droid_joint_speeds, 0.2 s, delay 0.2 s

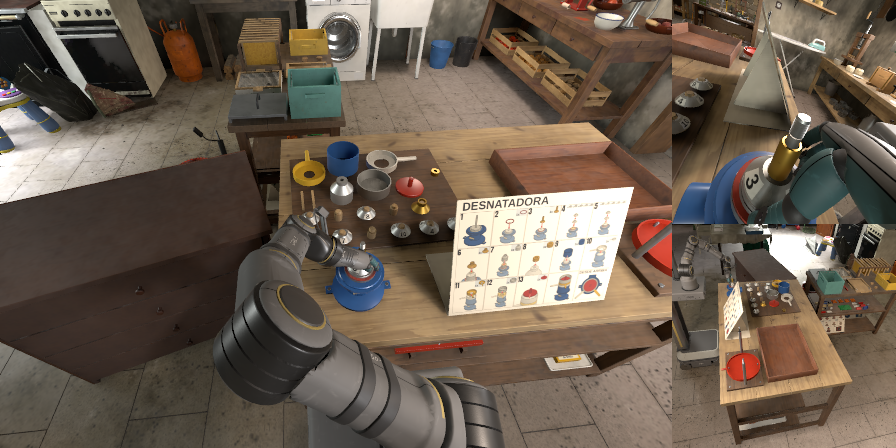R joints -78 49 -58 110 -1 60 151, 425 50 121, 37 -22 -90, -48 -88 2, 44, tips 12 0 104, 12 78 105, 5 36 60. Torso joints 571. Base. Head -6 49. Camera 17 152 740, 66 -7 -75, -10 -99 0

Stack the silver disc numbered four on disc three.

[-0.06, -0.12, -0.11, 0.00, -0.07, 0.10, -0.04, 0.39, 0.000, 0.000, 0.000, 0.000, 0.000, 0.000, 0.000, 0.000, 0.000, 0.000, 0.000, 0.000, 0.00, 0.00, 0.00]
